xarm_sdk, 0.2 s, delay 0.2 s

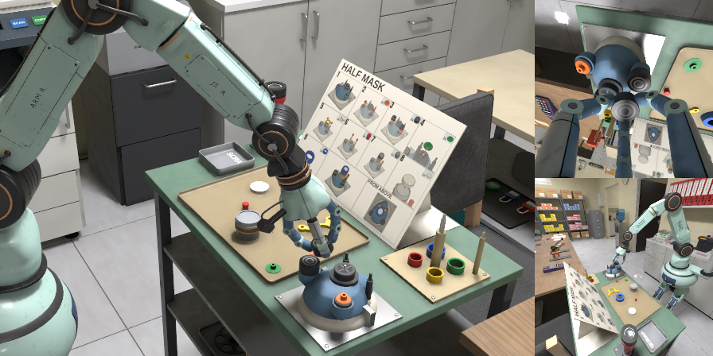R 458 -268 133, 33 -17 -93, 38 92 -3, 31, tips 0 -22 145, 22 13 146, -21 12 146. Base. Camera -190 -1086 896, 46 72 -52, 85 -52 3
arm.set_servo_cartesian([458.0, -268.5, 133.1, -177.9, 21.6, 158.2])
arm.set_gripper_position(188)
arm.move_thumb(0.0, -21.9, 145.3)
arm.move_index(21.6, 12.9, 145.5)
arm.move_middle(-20.6, 12.2, 145.7)
base.move(0.0, 0.0, 0.0)

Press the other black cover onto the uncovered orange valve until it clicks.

arm.set_servo_cartesian([445.9, -342.7, 127.2, -179.3, 6.6, 152.1])
arm.set_gripper_position(100)
arm.move_thumb(0.0, 6.1, 129.3)
arm.move_index(-13.7, -7.8, 119.4)
arm.move_middle(14.8, -8.4, 119.3)
